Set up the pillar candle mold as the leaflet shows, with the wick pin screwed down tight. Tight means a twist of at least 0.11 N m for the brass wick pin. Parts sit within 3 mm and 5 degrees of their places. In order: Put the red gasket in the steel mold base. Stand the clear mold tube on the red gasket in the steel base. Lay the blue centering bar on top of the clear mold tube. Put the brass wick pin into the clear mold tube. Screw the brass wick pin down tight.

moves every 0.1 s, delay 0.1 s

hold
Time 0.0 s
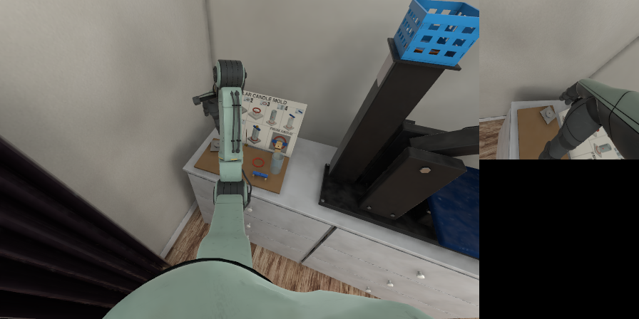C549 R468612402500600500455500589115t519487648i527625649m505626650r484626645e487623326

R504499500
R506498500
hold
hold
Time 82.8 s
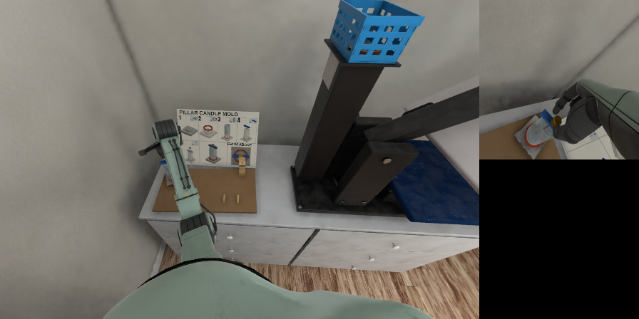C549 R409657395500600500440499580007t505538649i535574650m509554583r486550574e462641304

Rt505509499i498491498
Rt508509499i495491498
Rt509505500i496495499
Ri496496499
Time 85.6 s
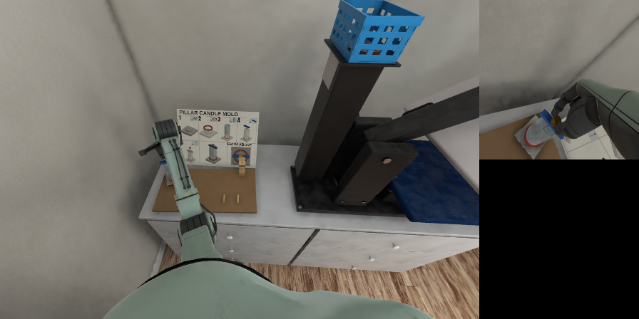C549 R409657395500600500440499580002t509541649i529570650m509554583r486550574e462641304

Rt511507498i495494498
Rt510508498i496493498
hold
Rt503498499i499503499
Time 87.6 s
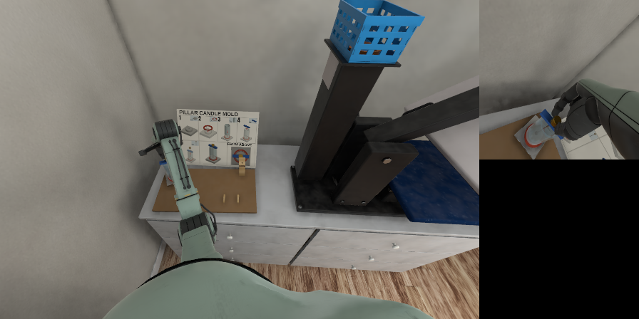C549 R409657395500600500440499580003t510540649i529571650m509554583r486550574e462641304

Rt511508497i495494497
hold
Rt504499500i498501500
Rt501496500i499504500
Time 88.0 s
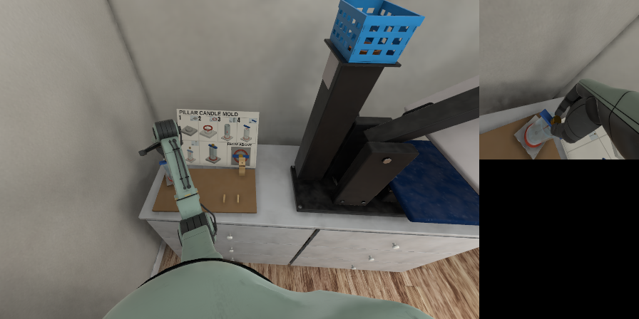C549 R409658395500600500440499580007t518538649i522573649m509554583r486550574e462641304

Rt500496500i500505500
Rt496498500i505503500
Rt490502500i510499500
Rt486506500i513494500
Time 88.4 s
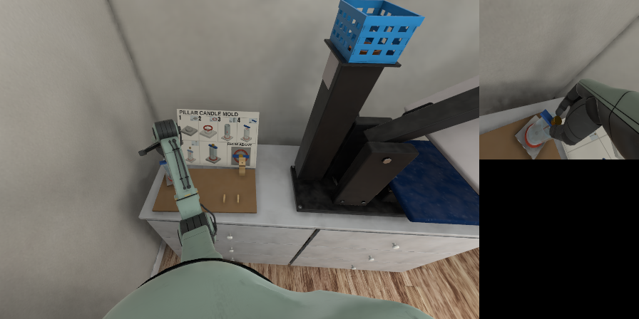C549 R409657395500600500440499580013t516534649i525578650m509554583r486550574e462641304

Rt488508500i511492500
Rt495508500i504492500
Rt503509499i498492499
Rt508509499i495491498
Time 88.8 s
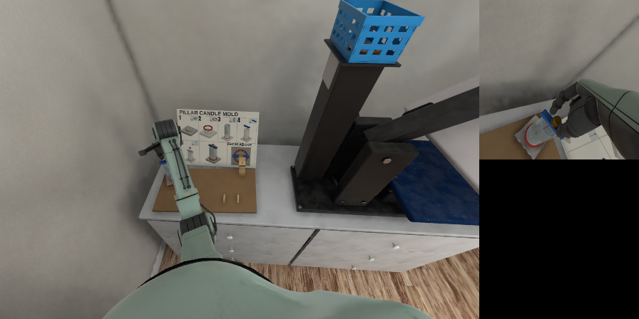C549 R409657395500600500440499580000t503542649i537569650m509554583r486550574e462641304

Rt509506499i496494498
Ri496496499
Rt508504499i496496498
Rt509505499i496497498
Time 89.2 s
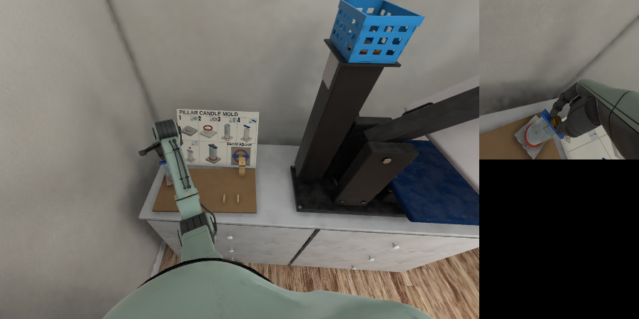C549 R409657395500600500440499580000t506543649i533567650m509554583r486550574e462641304

Rt510505499i495496498
Rt511506499i495496498
Rt510506498i494496498
Rt510507497i495494497
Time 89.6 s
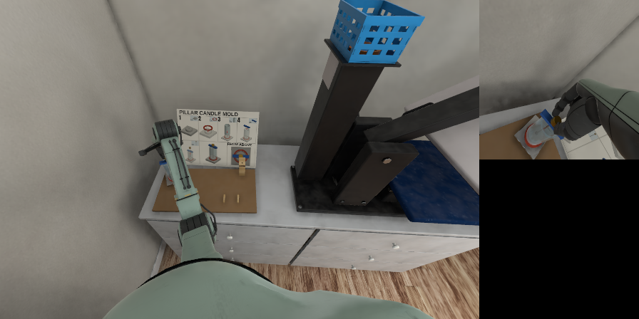C549 R409657395500600501440499580004t512540649i527571650m509554583r486550574e462641304

Rt509508497i496493497
Rt504499500i497501500
Rt502497500i499504500
Rt501496500i500505500
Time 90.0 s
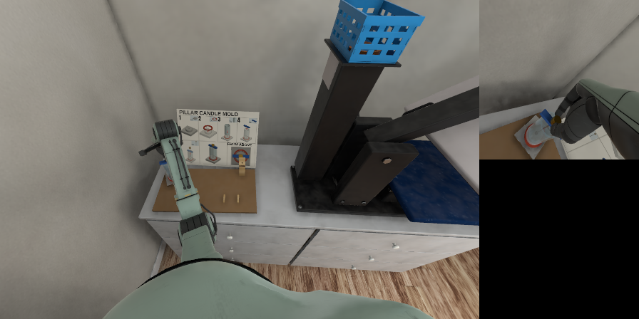C549 R409657395500600500440499580009t518537649i521574650m509554583r486550574e462641304

Rt498497500i503503500
Rt492500500i508500500
Rt487505500i513496500
Rt486508500i512493500
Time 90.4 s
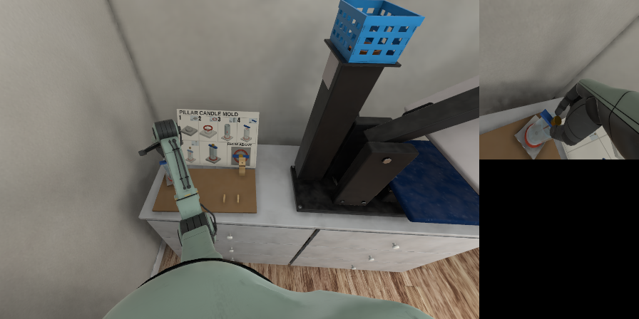C549 R409657395500600500440499580012t513534649i528577650m509554583r486550574e462641304

Rt492508500i507493500
Rt500508499i500492499
Rt507509499i496491498
Rt508509499i494491498
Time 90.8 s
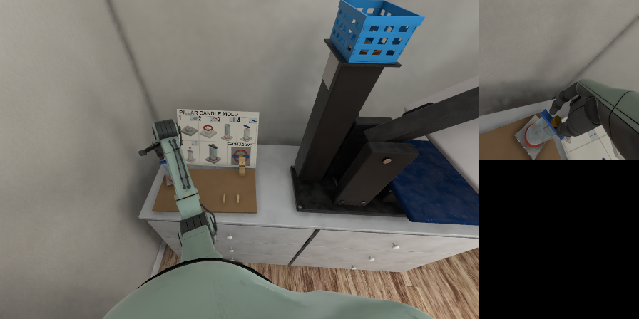C549 R409657395500600500440499580000t504543649i536567649m509554583r486550574e462641304

Rt508505500i496496499
Rt508505500
Rt509504499i496497498
Rt510505499i495497498
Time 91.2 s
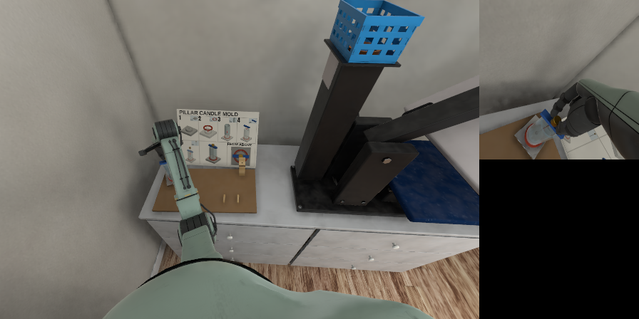C549 R409657395500600501440499580000t506543649i533567650m509554583r486550574e462641304

Rt511505498i495496497
Rt510505498i495496498
Rt510506498i495495498
Rt509507498i495494498
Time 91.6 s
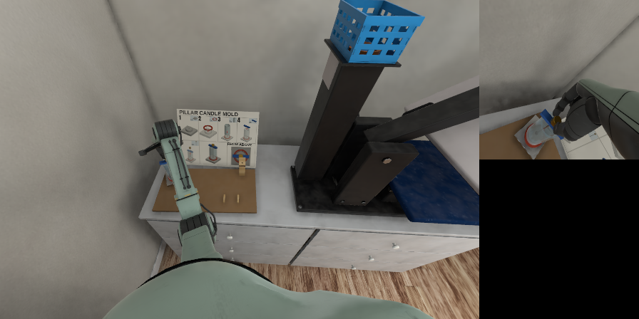C549 R409657395500600500440499580004t514540649i526572650m509554583r486550574e462641304

Rt508508498
Rt503498500i498502500
Rt502495500i500505500
Rt500496500i501505500
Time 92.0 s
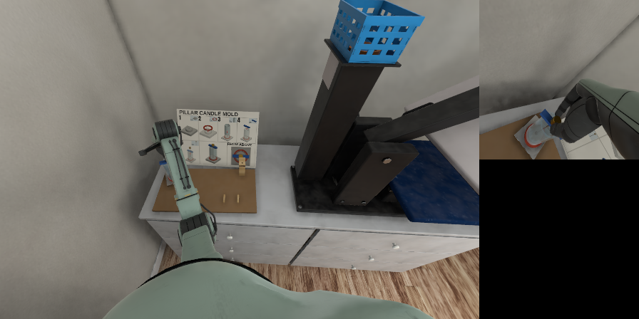C549 R409657395500600501440499580009t519536649i521575650m509554583r486550574e462641304

Rt494498500i505502500
Rt488503500i511498500
Rt485507500i513493500
Rt490509499i510492499
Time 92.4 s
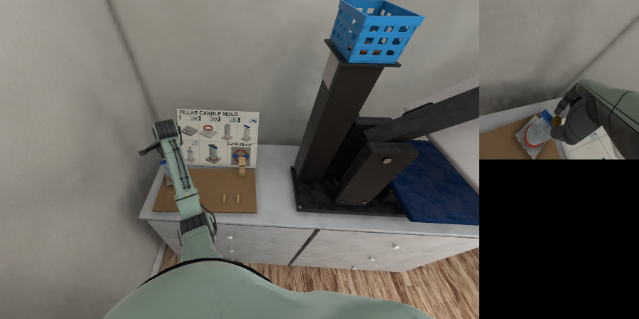C549 R409657395500600500440499580011t510535650i530576650m509554583r486550574e462641304

Rt497508499i503492499
Rt504509499i497492498
Rt508509499i495491498
Rt508505500i496495499
